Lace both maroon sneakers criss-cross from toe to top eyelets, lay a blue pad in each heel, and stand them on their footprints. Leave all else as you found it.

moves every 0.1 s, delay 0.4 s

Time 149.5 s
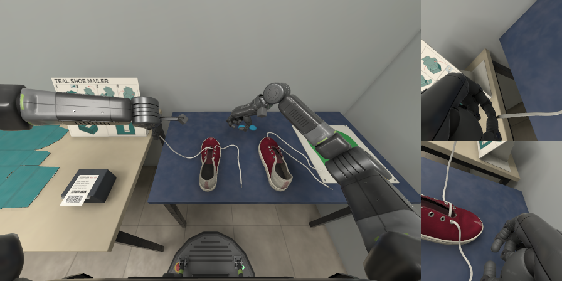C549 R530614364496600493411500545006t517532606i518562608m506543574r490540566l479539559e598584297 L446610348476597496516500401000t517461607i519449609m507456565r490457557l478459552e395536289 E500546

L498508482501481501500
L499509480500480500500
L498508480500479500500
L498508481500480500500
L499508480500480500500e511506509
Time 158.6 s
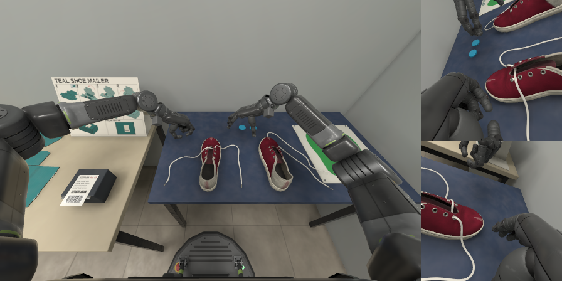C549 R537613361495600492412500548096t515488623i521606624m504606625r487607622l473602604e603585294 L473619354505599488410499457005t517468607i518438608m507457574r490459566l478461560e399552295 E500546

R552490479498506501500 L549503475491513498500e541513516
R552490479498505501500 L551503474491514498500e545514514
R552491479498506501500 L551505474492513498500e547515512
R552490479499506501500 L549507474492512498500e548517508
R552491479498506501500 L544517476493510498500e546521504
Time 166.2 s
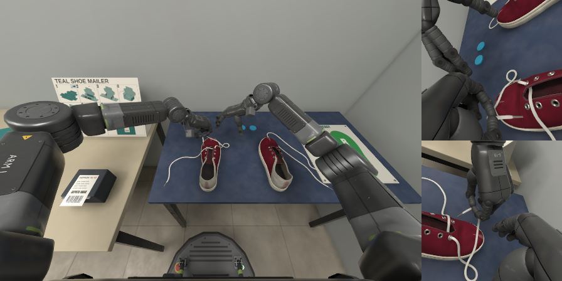C549 R521614364496600492411500546096t515488623i521606624m504606625r487607622l473602604e592585300 L491626363494599511411500455000t518461607i520449608m507456568r490458560l479460555e412556303 E500546

hold
hold
R501499499
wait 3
L499499499498496498500
L498498500496491497500
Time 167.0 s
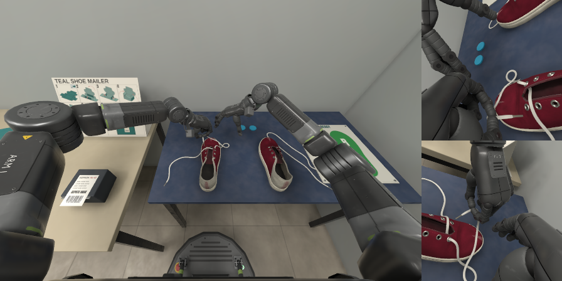C549 R520614364496600492411500546096t515488623i521606624m504606625r487607622l473602604e591585300 L491626363494599511411500455000t518461607i520449608m507456568r490458560l479460555e413556303 E500546

L497498500494487495500
L497498500493485495500
L496498499492484494500
L496498499492484495500
L497498499494487496500e499497500
L499498499496492497500
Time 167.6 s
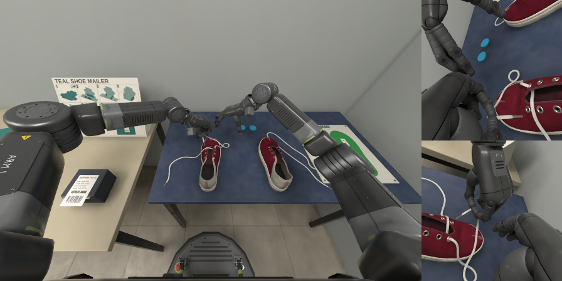C549 R521614364496600492411500546096t515488623i521606624m504606625r487607622l473602604e591585300 L491626363497600505416501446000t518461607i520449608m507456568r490458560l479460555e412556303 E500546

L499498499498496498500
hold
L500499499
hold
hold
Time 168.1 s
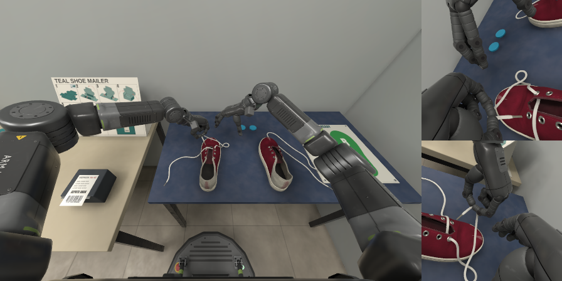C549 R521614364496600492411500546096t515488623i521606624m504606625r487607622l473602604e591585300 L490626363506600494431500428000t518461607i520449608m507456568r490458560l479460555e411555302 E500546

L502500497
L504502495
hold
hold
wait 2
L501500497
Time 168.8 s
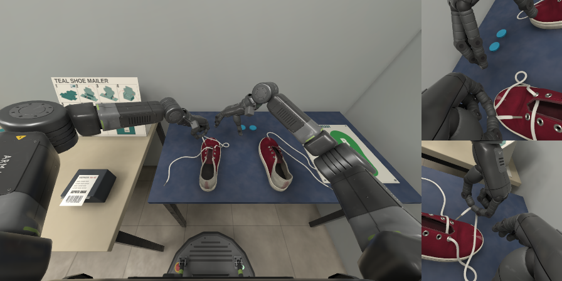C549 R521614364496600492411500546096t515488623i521606624m504606625r487607622l473602604e591585300 L490626362507600494432500427000t518461607i520449608m507456568r490458560l479460555e411555302 E500546

L501501496
L502503495
L502503496
hold
hold
hold
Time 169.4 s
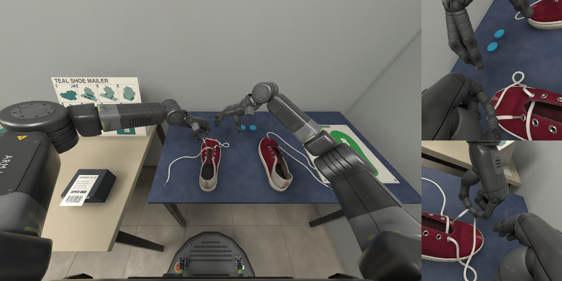C549 R521614364496600492411500546096t515488623i521606624m504606625r487607622l473602604e591585300 L491627361507600494432500427000t518461607i520449608m507456568r490458560l479460555e411556302 E500546

R498500488504497498500 L499501499497500498500
R496502476507494497500 L499502500494501496500
R494505464511492496500 L498504502491502494500
R493506457513490496500 L499504503489502492500
R492506453515488496500 L499505502488501491500
R492507452515487496500 L498505501488500491500
